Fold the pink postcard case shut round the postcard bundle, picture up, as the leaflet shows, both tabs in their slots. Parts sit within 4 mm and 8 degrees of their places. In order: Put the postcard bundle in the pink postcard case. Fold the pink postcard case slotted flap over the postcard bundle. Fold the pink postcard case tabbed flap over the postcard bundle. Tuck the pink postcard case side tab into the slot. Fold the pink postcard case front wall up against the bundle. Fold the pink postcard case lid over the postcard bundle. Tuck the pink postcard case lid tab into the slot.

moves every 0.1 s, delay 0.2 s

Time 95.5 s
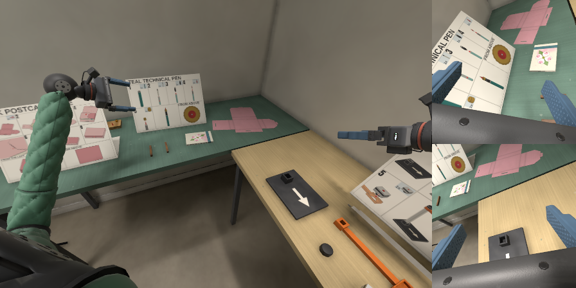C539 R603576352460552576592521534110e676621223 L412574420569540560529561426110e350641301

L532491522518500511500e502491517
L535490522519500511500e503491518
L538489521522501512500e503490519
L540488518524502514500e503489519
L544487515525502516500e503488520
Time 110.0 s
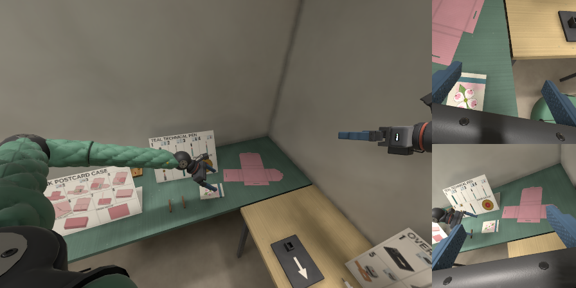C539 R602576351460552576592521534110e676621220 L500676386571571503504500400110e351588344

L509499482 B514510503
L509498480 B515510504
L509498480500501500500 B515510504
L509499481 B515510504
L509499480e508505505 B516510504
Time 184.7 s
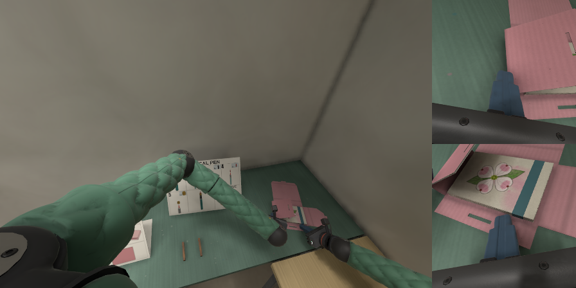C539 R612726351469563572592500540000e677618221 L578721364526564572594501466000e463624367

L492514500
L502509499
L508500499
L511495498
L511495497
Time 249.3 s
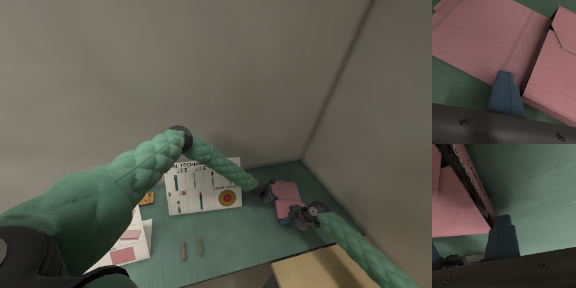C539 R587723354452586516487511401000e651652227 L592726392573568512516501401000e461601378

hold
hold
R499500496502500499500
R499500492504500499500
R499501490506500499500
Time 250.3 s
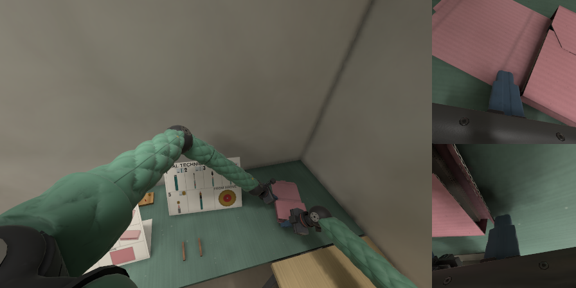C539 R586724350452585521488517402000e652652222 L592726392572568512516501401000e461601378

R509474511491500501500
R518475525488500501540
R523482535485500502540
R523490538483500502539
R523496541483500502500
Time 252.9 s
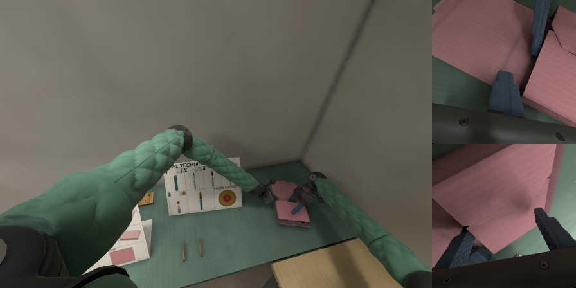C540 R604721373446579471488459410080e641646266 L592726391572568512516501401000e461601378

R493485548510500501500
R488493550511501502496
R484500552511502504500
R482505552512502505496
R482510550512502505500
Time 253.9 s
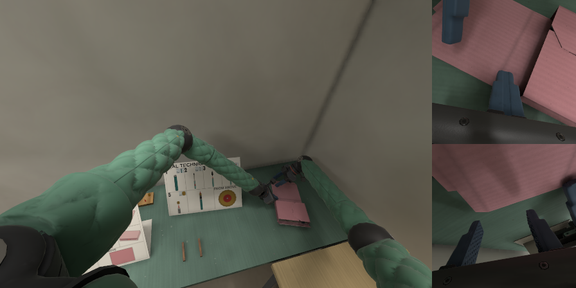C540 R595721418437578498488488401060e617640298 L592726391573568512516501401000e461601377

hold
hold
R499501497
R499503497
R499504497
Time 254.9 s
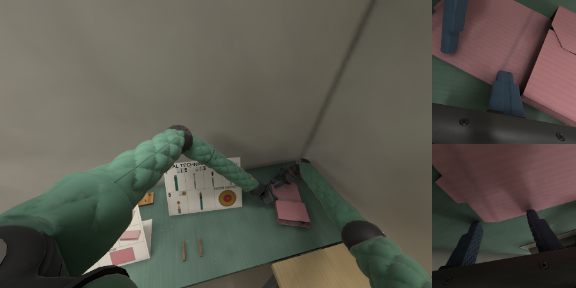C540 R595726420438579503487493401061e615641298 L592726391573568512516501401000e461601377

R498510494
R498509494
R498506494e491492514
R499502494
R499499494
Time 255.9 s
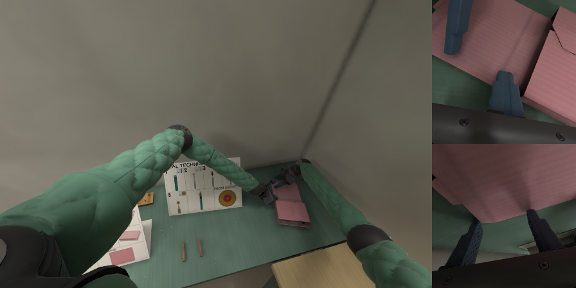C540 R594725418438579503487493401061e618641295 L592726391573568512516500401000e461601377

R499494495
hold
hold
hold
R498496495499500500500
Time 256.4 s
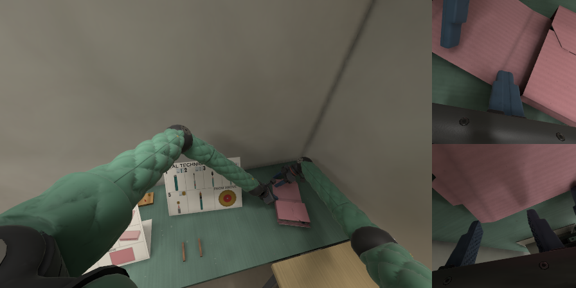C540 R594721418438579503487494401061e620641294 L592726391573568512516501401000e461601377

R498491493500500500500
R498488492502500500500
R499488492504499499500
R498489491506499499500
R498489489507500499500
R498488489508500499500
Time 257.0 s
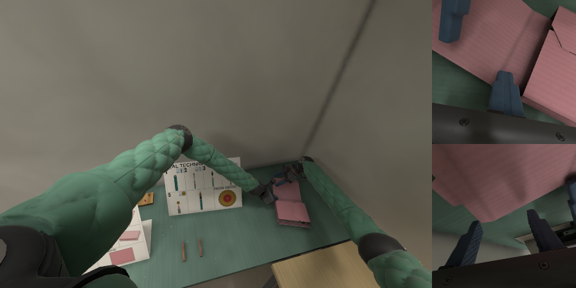C540 R594717417439579507487499401061e624643289 L592726390573568512516501401000e461601377

R498489490508499499500
R499492497
R501495505500500499500
R506500508497500493500
R511506506495501487500
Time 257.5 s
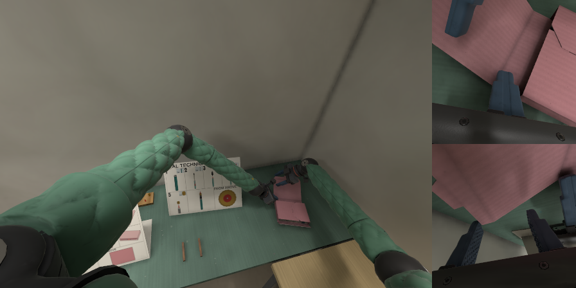C540 R594711414441578518487513402060e630647279 L592726391572568512516501401000e461601378

R514508504495501483500
R516509503495501482500
R517508503494501482500
R516509503494501482500
R515508504495501482500e490484526
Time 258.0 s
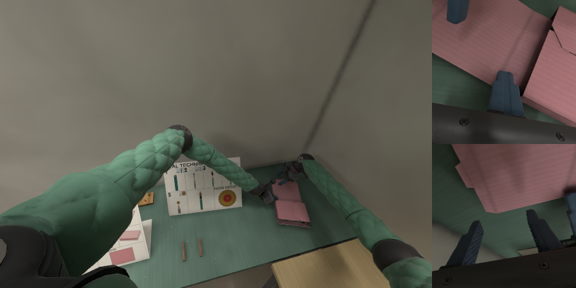C540 R600714417459591512488508401060e631641285 L592726391573568512516501401000e461601377

R515508503495501482500
R516507503495501482500
R514506502495501483500
R509503501497501489500
hold
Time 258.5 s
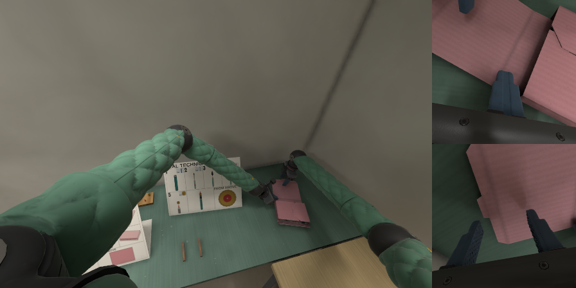C540 R608719419490599503488502401060e628634294 L592726391573568512516501401000e461601377

hold
hold
R499508500501500500500
R498516500
R498516499499500500500
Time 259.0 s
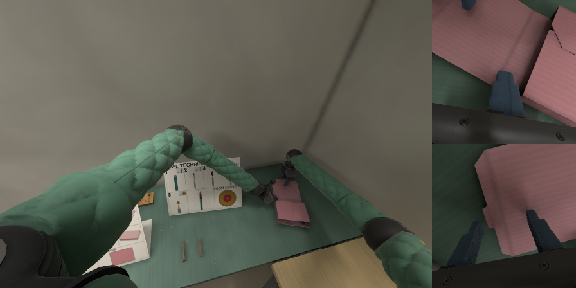C540 R611720419500600500487500401060e627633297 L592726391573568512516501401000e461601377

R499509499497500500500
R499504496
R498500494501500500500
R500497494504500499500
R499497496505500499500
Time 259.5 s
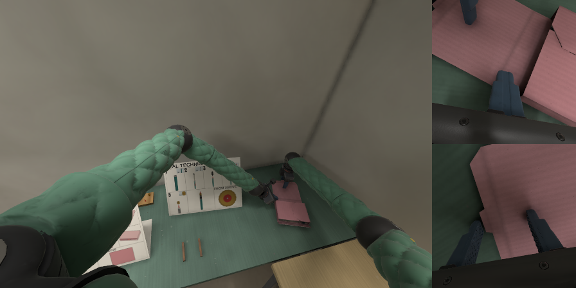C540 R611727419500600498487498401060e623634299 L592726391573568512516501401000e461601377

R499499495504500500500
R498501493502500500500
R498502493500500500500
R497503494498500500500
R498501496
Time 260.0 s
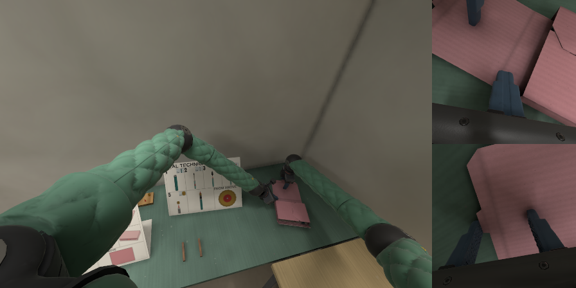C540 R611726418501600506487506401062e628636293 L592726391573568512516501401000e461601377

R499500497
R499500496499500501500
R499500495498500501500
R500501496497500500500
R500503497496500500500
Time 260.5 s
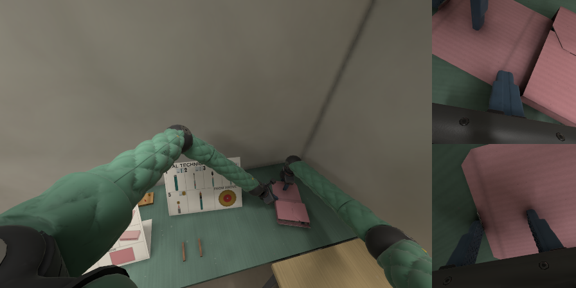C540 R610727416501600504487504401061e628637293 L592726391573568512516501401000e461601377

R500502498496500500500
R500500499498500500500
R500491500501500500500
R498482501502500500480
R489480508499500500500
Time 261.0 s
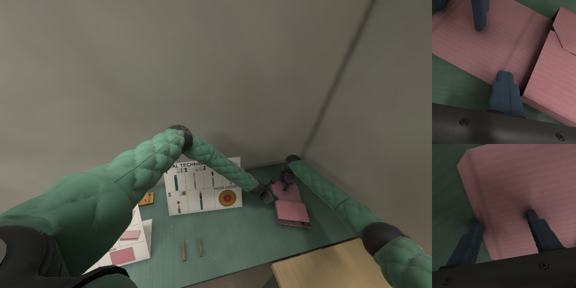C540 R610728415500600499487499401060e626636295 L592726391573568512516501401000e461601377

R480484515494500501470
R477491519491500501500
R483496516490500501500
R490498509493500500500
hold
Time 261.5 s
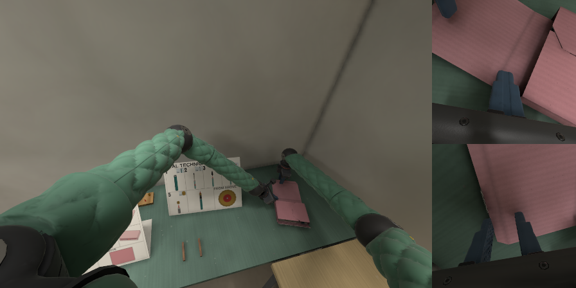C540 R604721421499600494487494401030e620633303 L592726391572568512516501401000e461601377

R501498498500500500500
R501498498
R501500498
R500506497
R500511497
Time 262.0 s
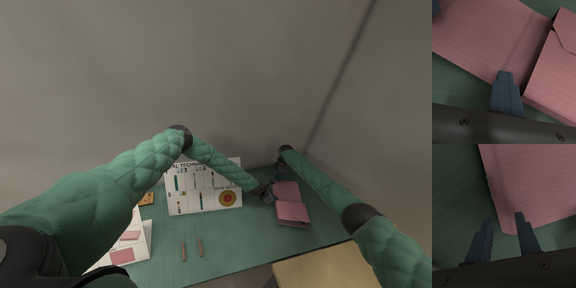C540 R602720423499599488487488402030e614630308 L592726391573568512516501401000e461601377

R500512497500501500500
R500509497500501500497
R500504495
R500500494501500500500
R500498495505500499500e504500497
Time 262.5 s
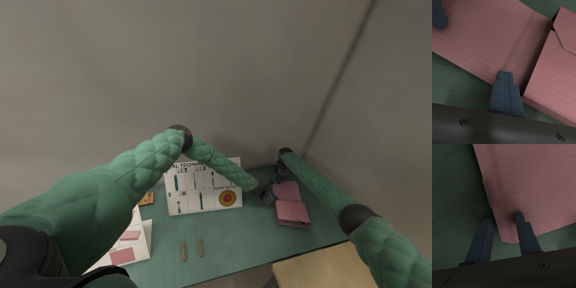C540 R602726422498599487486487402030e613632308 L592726391573568512516501401000e461601377

R500498497509500499500e510503492
R500498497510500499500
R500498497510500499496
R499497497511500499500
R499498496511500499496
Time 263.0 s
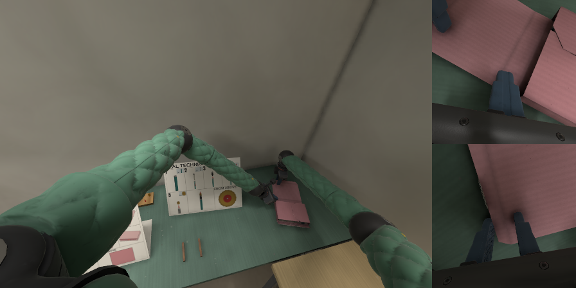C540 R602726421500600498486498401028e620634301 L592726391573568512516501401000e461601377

R499498495511500498500
R499499494511500498493
R499498494513499498500
R499498492515499498494
R499498492514500499500
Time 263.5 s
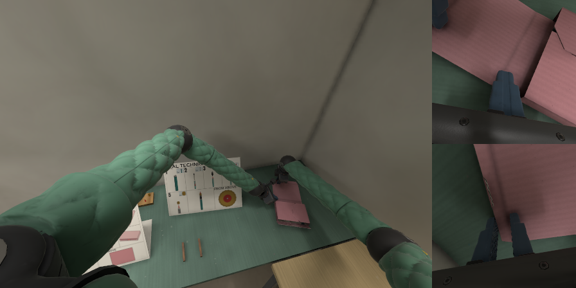C540 R602724421504598520486520403018e629638290 L592726391573568512516501401000e461601377

R499500493509500499500
R499502497500500500500
R499503501490500501500
R499502504485500502500
R499502504485500502500
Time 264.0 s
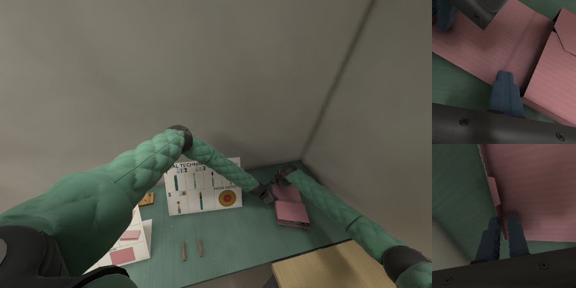C539 R602724419506593537487538408012e634642281 L592726391572568512516501401000e461601378

R500501503485500502500
R500500502486500502500
R500498501491500501500
hold
hold
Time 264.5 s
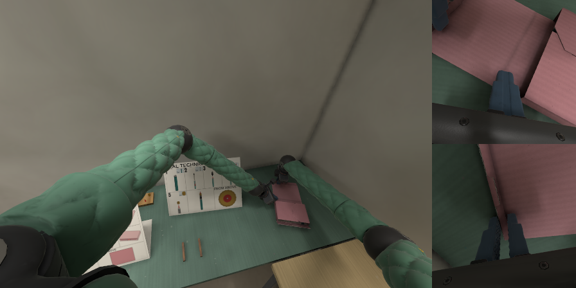C540 R602725421501599512486512402012e626637294 L592726391573568512516501401000e461601377

R500499499500500500488
hold
R499499499
hold
hold
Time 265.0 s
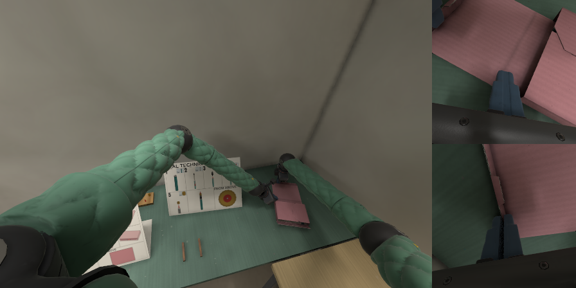C540 R602725421501600509486509401001e624636296 L592726391573568512516501401000e461601377

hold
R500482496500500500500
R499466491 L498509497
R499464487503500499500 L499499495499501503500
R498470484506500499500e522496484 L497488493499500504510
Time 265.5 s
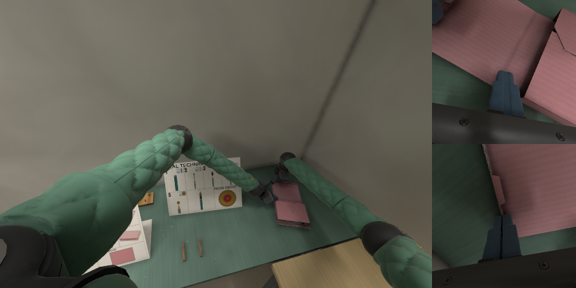C540 R602721420501600508485508401000e626636295 L592726391573568512516501401000e461601377

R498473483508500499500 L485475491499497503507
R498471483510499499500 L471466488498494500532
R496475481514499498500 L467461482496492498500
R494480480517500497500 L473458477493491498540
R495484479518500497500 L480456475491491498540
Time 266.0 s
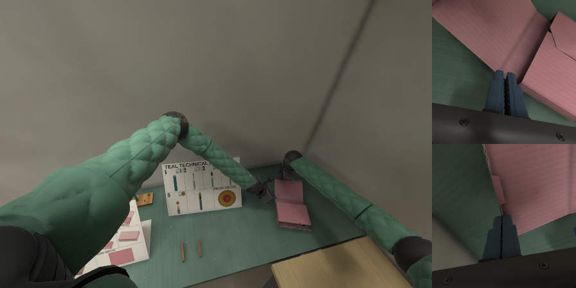C540 R600705411503598522486522404000e639634282 L583716386570570514522498402010e456588380

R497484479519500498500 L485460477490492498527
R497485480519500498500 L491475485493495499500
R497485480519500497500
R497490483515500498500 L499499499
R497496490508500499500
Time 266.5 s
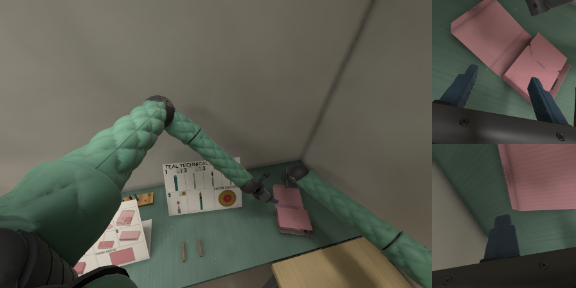C540 R599697401508585553487553416000e652637262 L576698376570570514534485407070e445574385

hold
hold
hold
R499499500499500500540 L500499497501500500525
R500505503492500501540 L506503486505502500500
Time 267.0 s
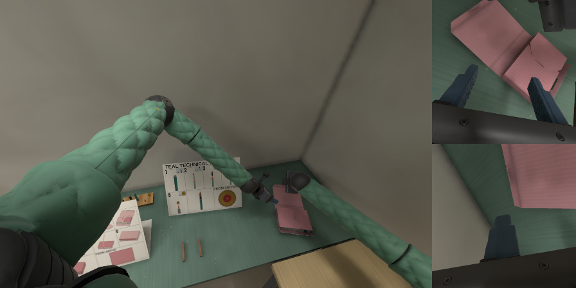C540 R598695398509579561488562422000e654639253 L575699377570570514534485407070e445574384

R500512507485500502540 L513508475510504501527
R500516510481500503540 L517511470512504501500
R500517510480500503540 L518511468512504501500
R500516510480499503530 L516511467512504501500e522530492
R500515508480499502500 L516510469513504501503e517534491
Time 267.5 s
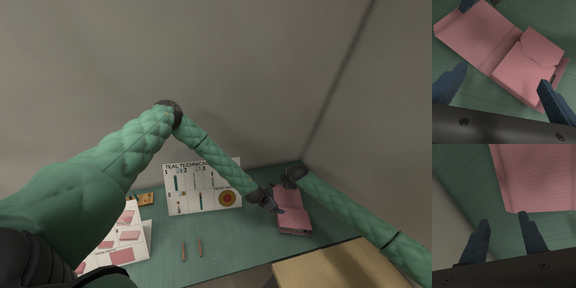C540 R599701402506590543486543411050e651637262 L581703367570568520529498404097e452578384

R499513508480500502488 L517513472513504500500e515540488
R499513509479500502476 L521514474513504500500e520540486
R500514509480500502500 L523517485511502500500
R500514509481500503476 L524519496509501499500
R501513509480500503500 L521515501507500499500
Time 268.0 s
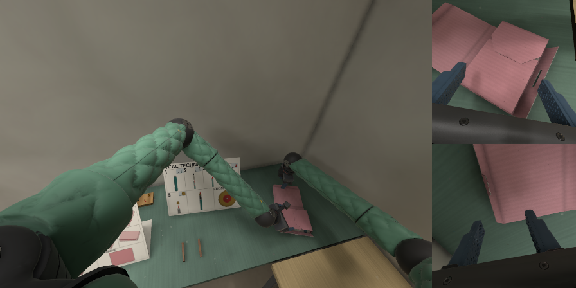C540 R600710407501600507486507401047e640634281 L591710352571564530522520405100e462594378

R501512509480500502493 L513510501505500499500
R499509507484499501500 L505504501
R498506504488499501500
R499501502
R499499499498500500500
